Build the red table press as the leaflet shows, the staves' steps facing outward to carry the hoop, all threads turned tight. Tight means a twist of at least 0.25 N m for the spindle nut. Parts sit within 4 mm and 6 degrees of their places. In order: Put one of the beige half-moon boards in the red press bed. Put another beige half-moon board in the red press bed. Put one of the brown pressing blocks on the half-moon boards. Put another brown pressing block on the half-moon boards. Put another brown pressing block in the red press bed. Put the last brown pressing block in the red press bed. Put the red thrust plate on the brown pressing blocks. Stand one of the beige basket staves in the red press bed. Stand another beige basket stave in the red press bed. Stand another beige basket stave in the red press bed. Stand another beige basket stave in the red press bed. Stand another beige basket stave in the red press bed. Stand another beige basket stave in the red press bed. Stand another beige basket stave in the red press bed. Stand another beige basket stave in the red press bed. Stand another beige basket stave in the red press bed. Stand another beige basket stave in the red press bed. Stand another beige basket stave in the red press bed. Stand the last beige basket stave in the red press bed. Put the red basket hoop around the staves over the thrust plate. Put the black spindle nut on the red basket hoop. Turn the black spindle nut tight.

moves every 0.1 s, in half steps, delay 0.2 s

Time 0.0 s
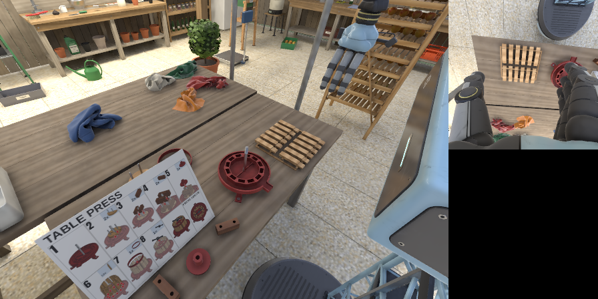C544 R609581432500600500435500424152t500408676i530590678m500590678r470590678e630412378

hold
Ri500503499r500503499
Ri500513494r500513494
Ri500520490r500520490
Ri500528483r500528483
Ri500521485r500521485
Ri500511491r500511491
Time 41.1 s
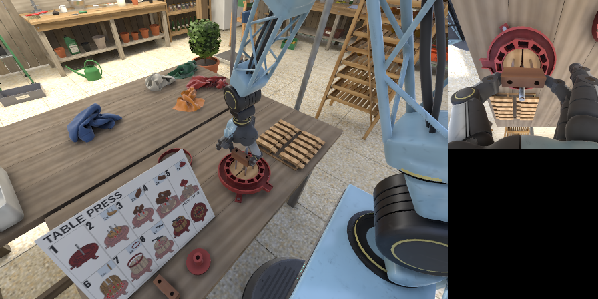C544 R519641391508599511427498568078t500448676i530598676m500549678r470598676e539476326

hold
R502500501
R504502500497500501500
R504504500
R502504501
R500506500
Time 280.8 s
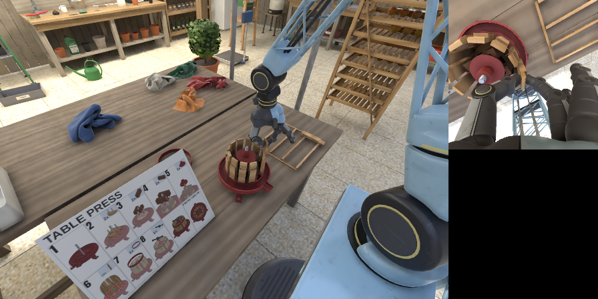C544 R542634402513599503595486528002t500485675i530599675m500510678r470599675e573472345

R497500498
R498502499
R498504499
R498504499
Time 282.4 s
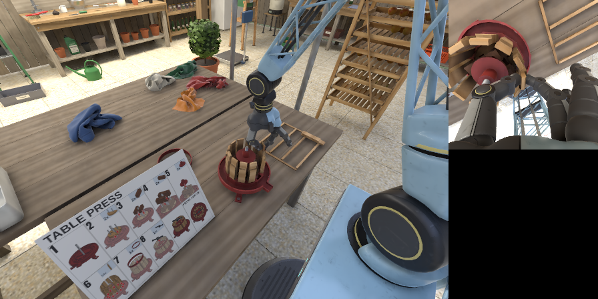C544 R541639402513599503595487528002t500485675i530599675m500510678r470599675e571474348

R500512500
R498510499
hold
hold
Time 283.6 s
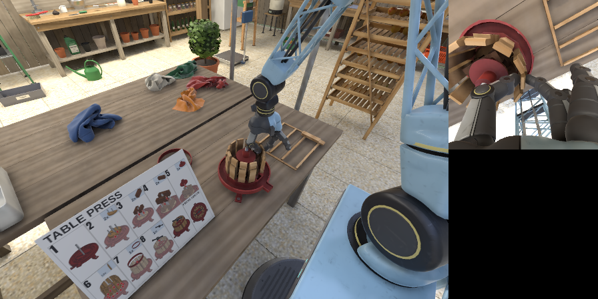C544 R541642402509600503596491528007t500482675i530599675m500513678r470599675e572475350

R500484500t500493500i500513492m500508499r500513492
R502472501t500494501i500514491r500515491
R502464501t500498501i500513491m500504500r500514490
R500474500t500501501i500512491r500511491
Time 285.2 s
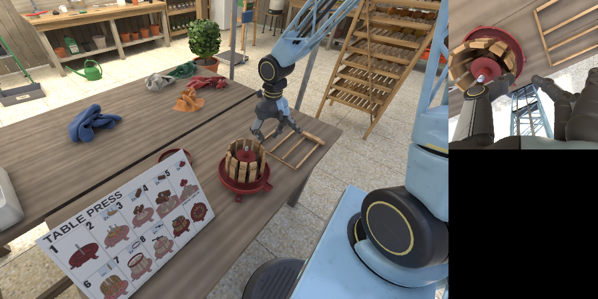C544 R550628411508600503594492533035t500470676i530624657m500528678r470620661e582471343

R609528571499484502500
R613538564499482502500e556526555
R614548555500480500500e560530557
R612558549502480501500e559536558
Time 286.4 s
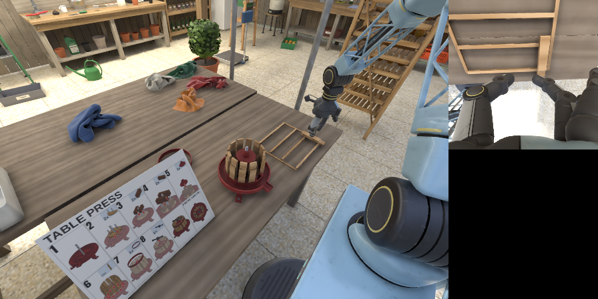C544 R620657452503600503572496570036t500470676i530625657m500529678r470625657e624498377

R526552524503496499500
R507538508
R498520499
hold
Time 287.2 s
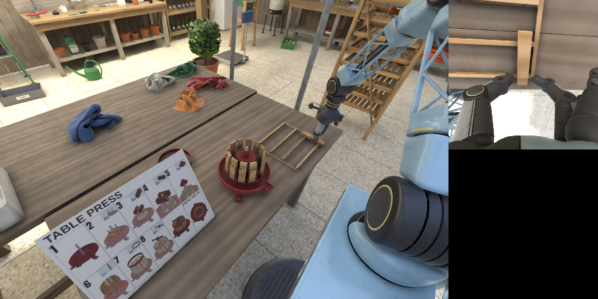C544 R627669458503600504569495572036t500470676i530625657m500529678r470625657e629508385

R500512500
R499524502
R499530502
R500528500
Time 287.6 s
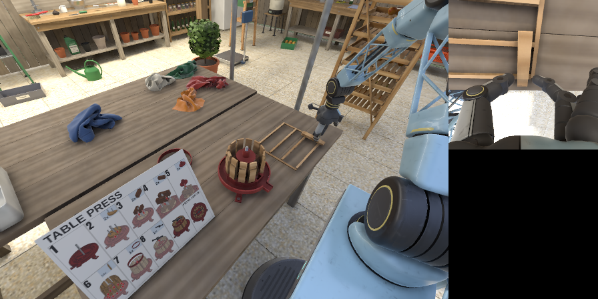C544 R627672458503600504569495572036t500470676i530625657m500529678r470625657e629510387

R500522500
R500514500
hold
hold
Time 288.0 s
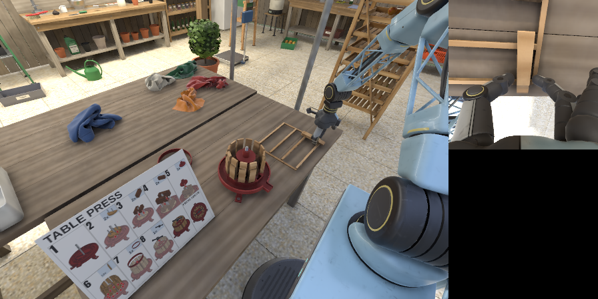C544 R627677458503600504569495572036t500470676i530625657m500529678r470625657e629513389

R500500500
hold
Rt500502500m500498500
Rt500505500m500495500
hold
Rt500505500m500495500
Rt500505500m500495500
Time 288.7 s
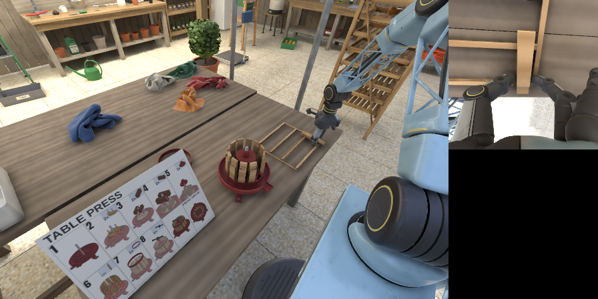C544 R627677458503600504569495572030t500472676i530625657m500526678r470625657e629513389

Rt500501500m500499500
R500496500i500498502r500498502
R497480501504500505500i500497503m500499499r500497502
R495462504510500510500t500502499m500497499
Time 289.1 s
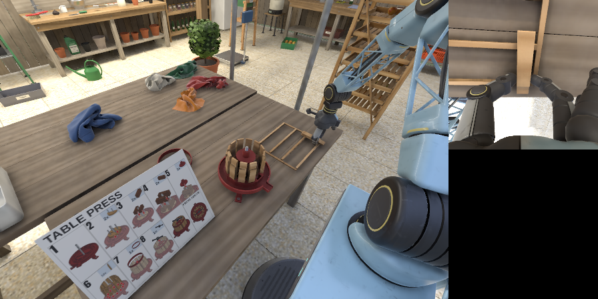C544 R627677458503600504569495572025t500475676i530624657m500524678r470624657e629513389

R491446508514498515500r500498501
R485438514517498519500m500498500r500499501
R480440519515500518500t500501500e557480447
R478446519512500516500
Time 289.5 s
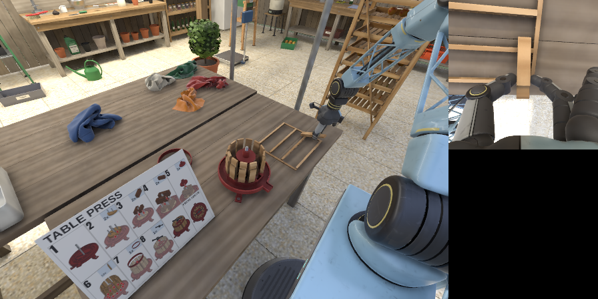C544 R625666461493599514569495572024t500475676i530622660m500523678r470621660e637507380

R479458520508500509500
R484468516501500503500
R492482507491500492500
R500496500482500483500
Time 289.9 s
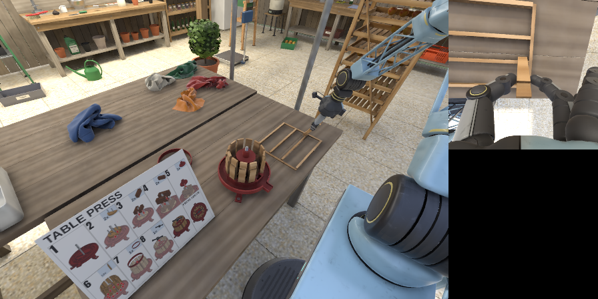C544 R620656465488598518569496572025t500475676i530622660m500523678r470620660e641504374

R501502498480500479500
R503504499481500478500
R504510497488500484500
R501518498
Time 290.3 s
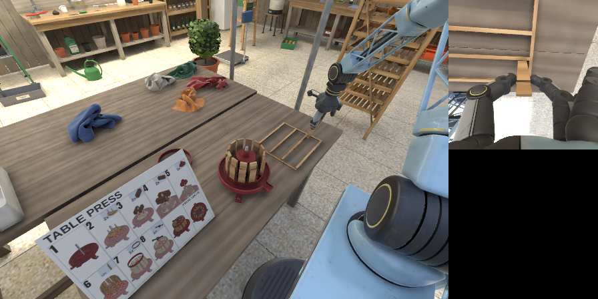C544 R621656464500600506568496573025t500475676i530622660m500523678r470620660e629503381

R501516498
R500512500498498499500
hold
R500504500
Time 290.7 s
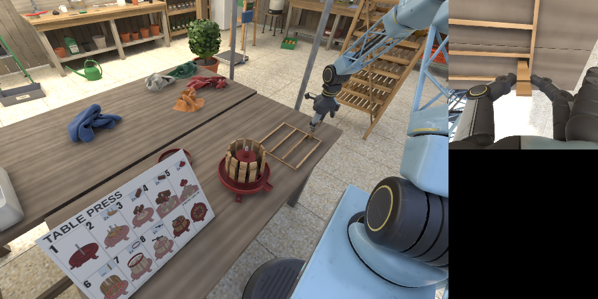C544 R621660464503600503568496573025t500475676i530622660m500523678r470620660e626505384

hold
hold
hold
hold
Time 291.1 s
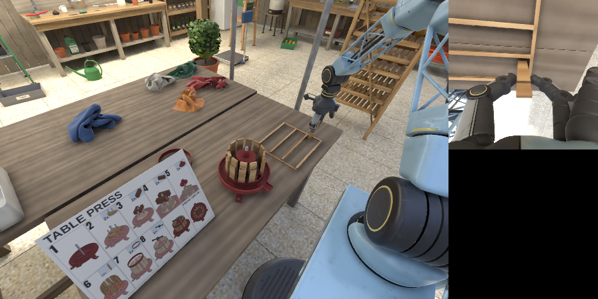C544 R621660464503600503568496573025t500475676i530622660m500523678r470620660e626506384

R496502503497500496500
R494502506494500494500
R494504506
R496504503497500498500m500498499
hold
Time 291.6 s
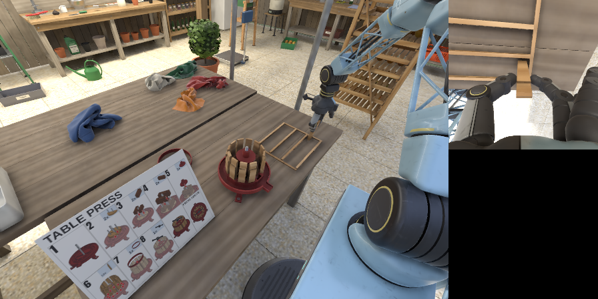C544 R620661465506600500568496574025t500475676i530622660m500523678r470620660e624507386

hold
R500500500
hold
hold
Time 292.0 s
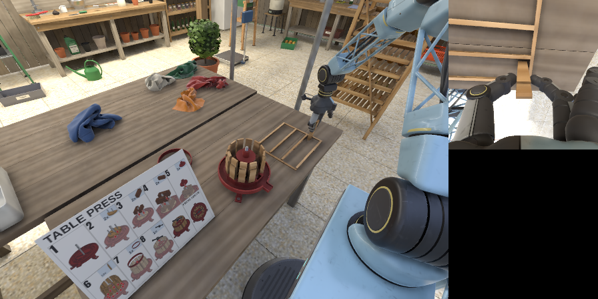C544 R620661465506600499568496574024t500475676i530622660m500523678r470620660e623507387

Rt500501500m500499500
Rt500499500m500501500
hold
Rt500498500m500501500
Rm500502500
Rt500497500m500503500
Rt500495500i500501499m500505500r500502498
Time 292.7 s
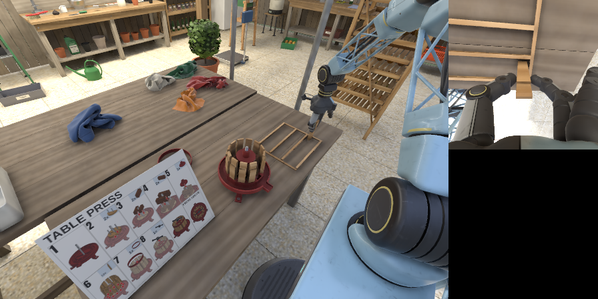C544 R620661465506600499568496574027t500474676i530622660m500524678r470620660e623507387

Ri500502498r500503498
Rr500503497
Ri500502498r500502498
hold
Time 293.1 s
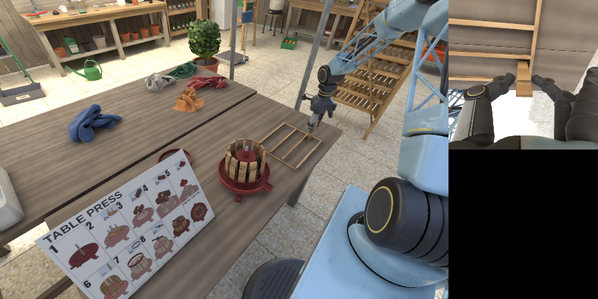C544 R620661465506600499568496574036t500469676i530623659m500529678r470623658e623507387

R500498500500496500500i500501499
R500490500501478498500e514494492
R501482498503456499500r500501500
R502482497503432502500
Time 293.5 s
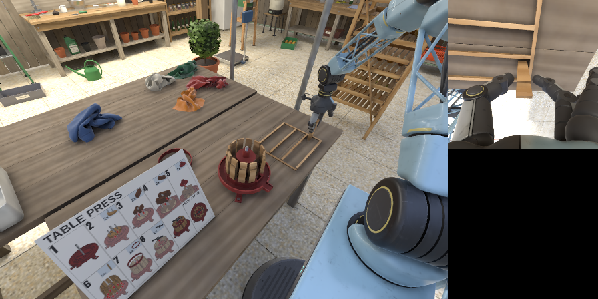C544 R620661465506600500565496576037t500469676i530624657m500529678r470624657e625507386

R499486497503414502500
R501488498505408503500e562502471
R501490498505410503500e572510470
R504490497504414505500e576516471
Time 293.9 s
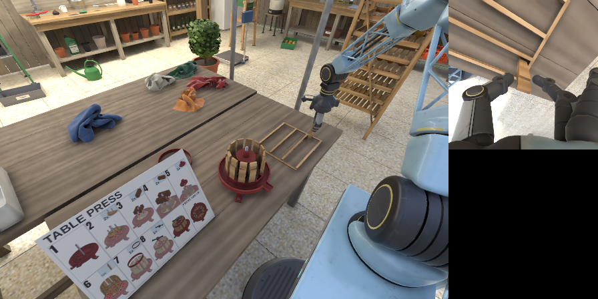C544 R620657465504600506516494599037t500469676i530624657m500529678r470625657e635505380

R501492498504416505500e577524472
R503492499504420505500
R503494499502434505500
R502494501500452504500
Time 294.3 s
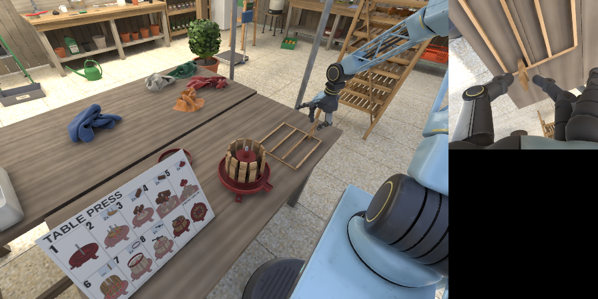C544 R620655464497599510452490587037t500469676i530624657m500529678r470625657e651510374

R500498500501474503500
R500498500500490500500
R498500499
hold
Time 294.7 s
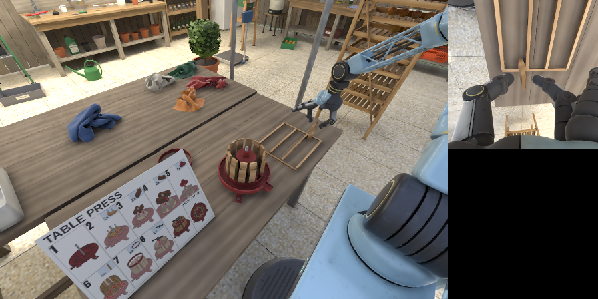C544 R621654464491599509428488568037t500469676i530624657m500529678r470625657e657513373

hold
hold
hold
hold
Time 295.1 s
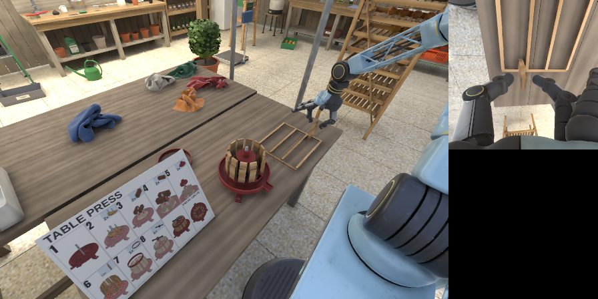C544 R621654464492599508428488568037t500469676i530624657m500529678r470625657e657513373

hold
R502500501t500502500m500499500
R503500502t500505500m500495500
Rt500506500
Rt500506500m500495500
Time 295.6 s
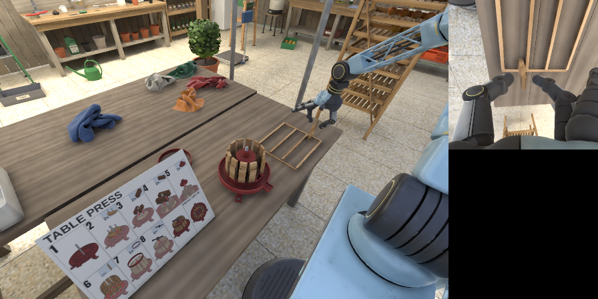C544 R621654465492599508428488568036t500469676i530624657m500529678r470625657e657514373

Rt500506500m500495500
Rt500506500m500495500
Rt500506500m500495500
Rt500506500m500495500
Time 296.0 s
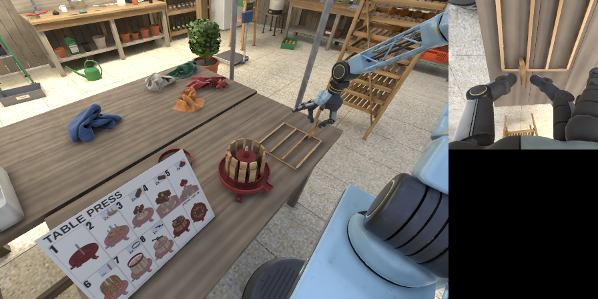C544 R621654465492599508428488568023t500476676i530624657m500522678r470625657e657514373

Rt500506500m500495500
Rt500506500m500495500
Rt500506500m500495500
Rt500506500m500495500
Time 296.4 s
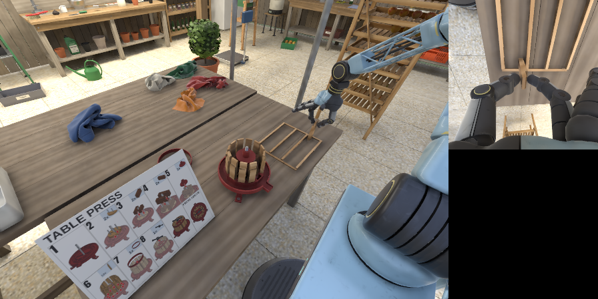C544 R621654465492599508428488568010t500483676i530624657m500517678r470625657e657514373

Rt500505498m500492497r500499501
R500496500t500514493i500494505m500476488r500496504
R500484500t500523487i500493506m500463478r500493506
R497472498500502500500t500526485i500492506m500460475r500491507
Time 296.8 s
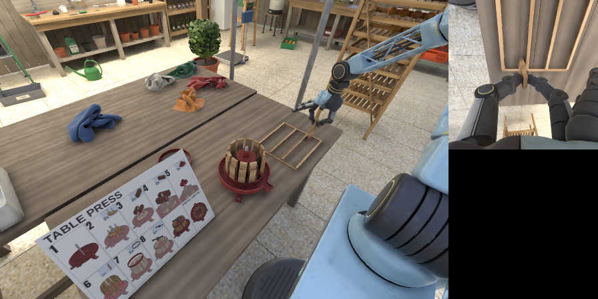C544 R621654465492599508428488568004t500487676i530624657m500514679r470624657e657514373

R486466488500514500500t500526485i500492506m500459475r500491507e486472483
R474466474497530498500i500492506r500494505e466456483
R456466452493550496500t500525486i500492505r500497502e435436484
R440466439491564495500i500492505e413424483
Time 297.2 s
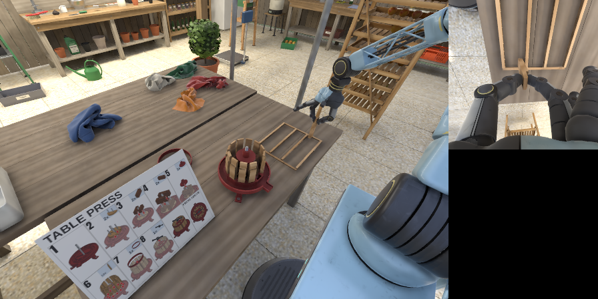C544 R619648463492599509433489574002t500488675i530614665m500513678r470610669e653507370

R435470429491572495500i500492505r500498501e406426479
R435472424492578498500i500492505r500497502
R433474423491580500500i500492505r500496502
R429474419493582501500
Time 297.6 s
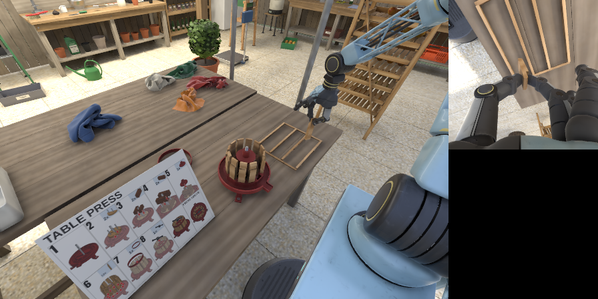C544 R607642449499600505476495597002t500488675i530605671m500513678r470608670e633491365

R429476414495584502500e422448459
R431476411495584502500r500496502e429452451
R434476410496584503500r500495502e427454445
R435478411499582502500e429456439
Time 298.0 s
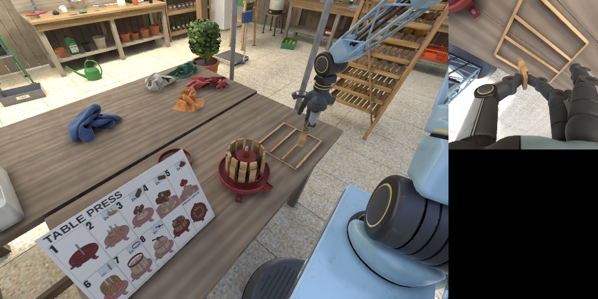C544 R592636431500600501538499592002t500488675i530598675m500513678r470604672e614479356

R438476415500580500500r500495502e432460437
R439478417498578499500r500495502e439466438
R442482424498574499500
R443484429499568497500
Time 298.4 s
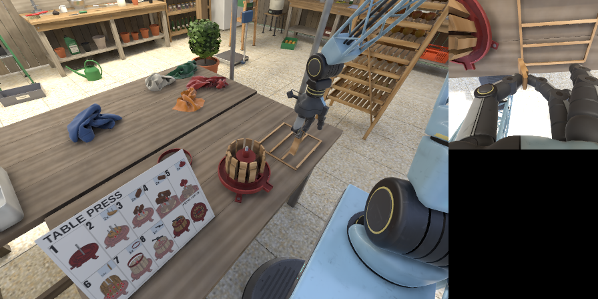C544 R576631409501600501589499546002t500488675i530598675m500513678r470597675e599470342

R445486435499566497500
R446490442499562497500
R447492447497560496500
R446494449498558495500
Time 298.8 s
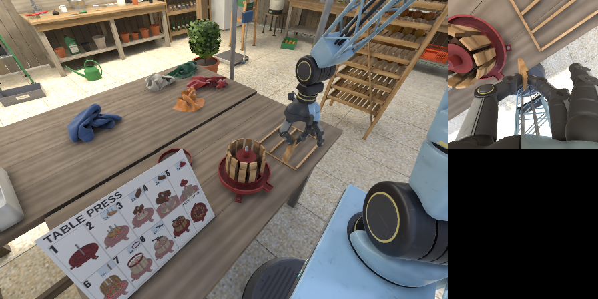C544 R565628396503600500600497502002t500488675i530598675m500513678r470595676e589466330

R444496452498558495500
R443500454497558494500
R443504459494556494500e480504512
R454508472496542495500e486506520
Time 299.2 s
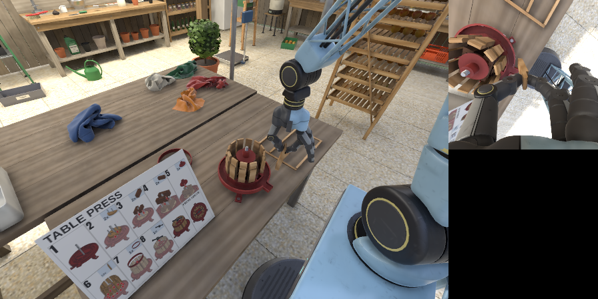C544 R553627385507600498591493459002t500488675i530598675m500513678r470595676e582465326

R470512488497526498500e487508523
R477514496497516501500e482508520
R479514497498512499500e473506512
R483514502498508499500e470506513
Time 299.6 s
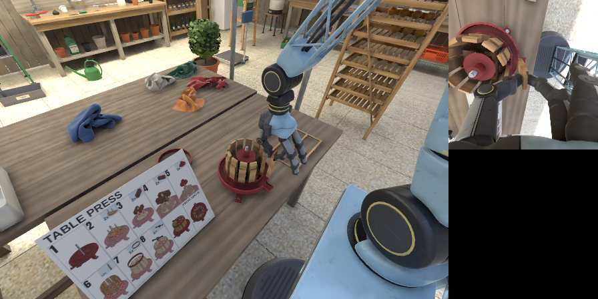C544 R545629379509599493576489436002t500488675i530598675m500513678r470595676e579467330

R486518508e474510518
R492518509e483508518
R495510504
R497502501
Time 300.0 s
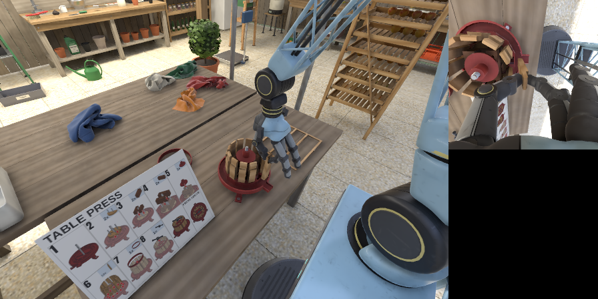C544 R541633380509599491572487432002t500488675i530598675m500513678r470595676e573469334

hold
hold
hold
hold
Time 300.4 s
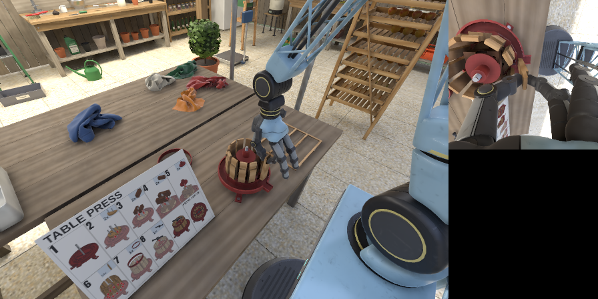C544 R540633380509599491572488432002t500488675i530598675m500513678r470595676e573469335

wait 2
R495502504
R490504510498502499500
R487504515
R487504515498500499500
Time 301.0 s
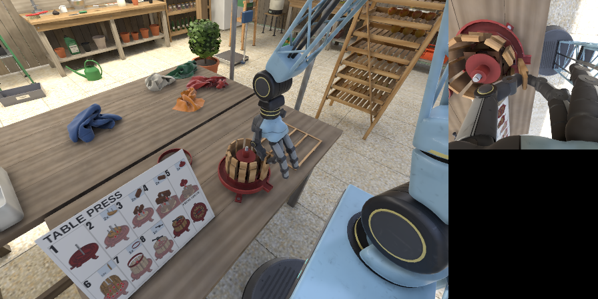C544 R540634381509599491572487432002t500488675i530598675m500513678r470595676e572469336

R489504512498500499500
R490504510
R492502507
R496500503e488502498
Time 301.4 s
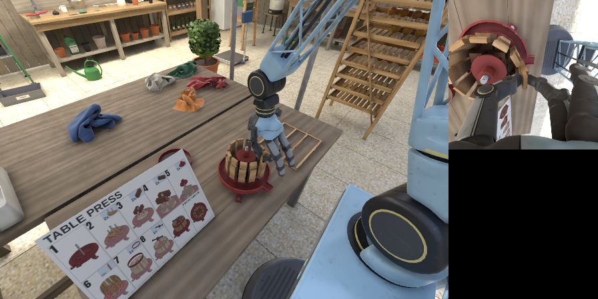C544 R537635384510599489572486432002t500488675i530598675m500513678r470595676e570471340

R499500502e484502496
R497502501e488502498
R500504500e489502499
R500504500e489504499
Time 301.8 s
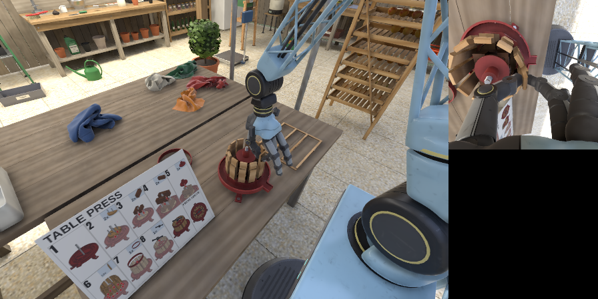C544 R536635385510599489572486432002t500488675i530598675m500513678r470595676e568471339

R500506500e487504499
R500508500e486504501
R500510500e486504504
R500510500e486506504
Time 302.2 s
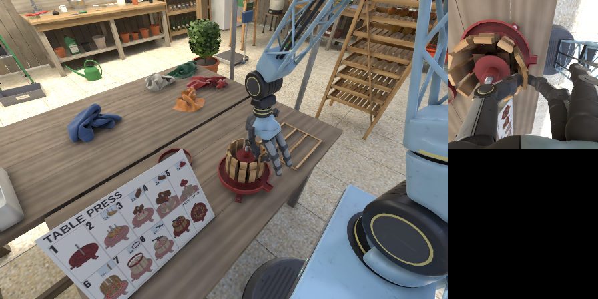C544 R536636385510599489572486432002t500488675i530598675m500513678r470595676e565472339

Re492504502
hold
R501500498500500500500
hold
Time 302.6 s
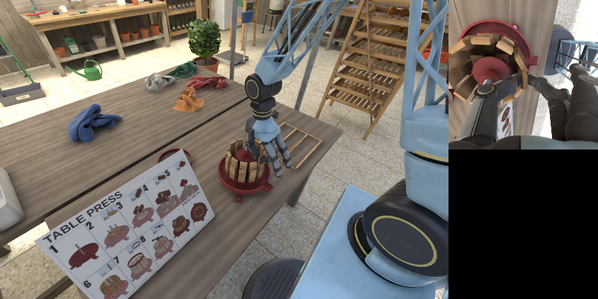C544 R536638385510599489572486432002t500488675i530598675m500513678r470595676e563472340

hold
R500506500502500501500
R500512500505500503500e490502497
R500514500506498506500e488502493
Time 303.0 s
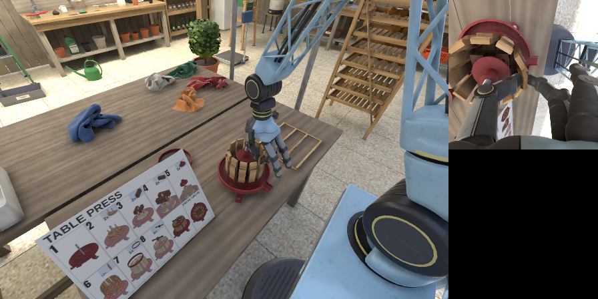C544 R536639385509599490572486432002t500488675i530598675m500513678r470595676e563472340

R501514498506498506500e490502494
R502512501505500503500e490502497
R499510502e492502498
Re497502498
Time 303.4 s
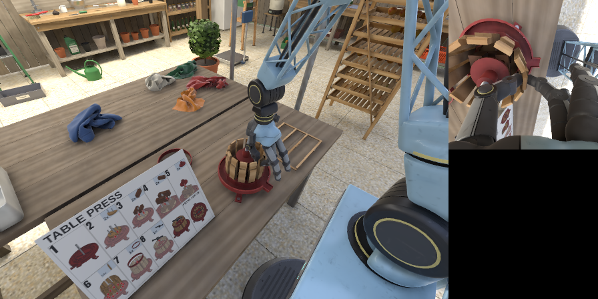C544 R536642384507600493573490432002t500488675i530598675m500514678r470595676e560473339

hold
hold
Rt500519491m500468483
R500500500t500507497m500488495e494498494
Rt500499500m500500501e494498494
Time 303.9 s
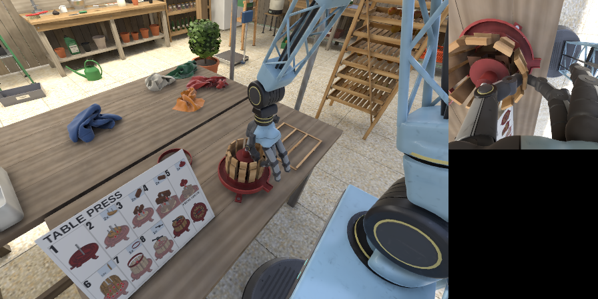C544 R536642384507600493572490432002t500488675i530598675m500514678r470595676e560473339

R500500500m500501500
Rm500501500
R500500500t500500499
R500492500t500498499m500502499
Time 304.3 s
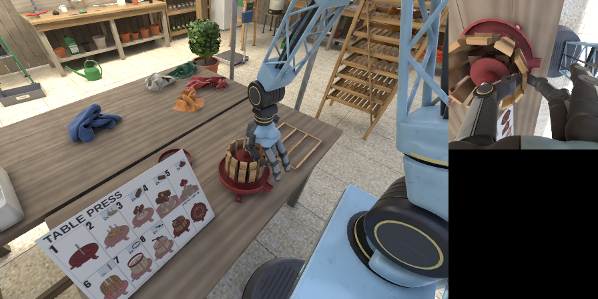C544 R536642385507600494572491432006t500486676i530598675m500516678r470595676e559473338

R500480500t500493499i500509495m500505499r500510495e505490480
R500460500t500491500i500515491m500506500r500517491e516484463
R500442500t500494501i500516490m500503501r500517490e528478454
R500432500i500514490m500500501r500516489
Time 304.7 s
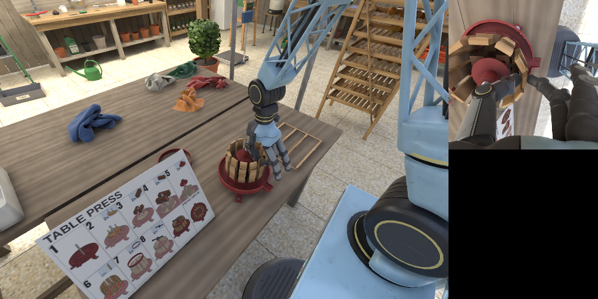C544 R536639385506600494572491432013t500482675i530602673m500519677r470600674e561471334

R500436500i500512491r500513490
R500462500i500509492r500510493
R500488500t500501500i500506495r500506495
Rr500503497
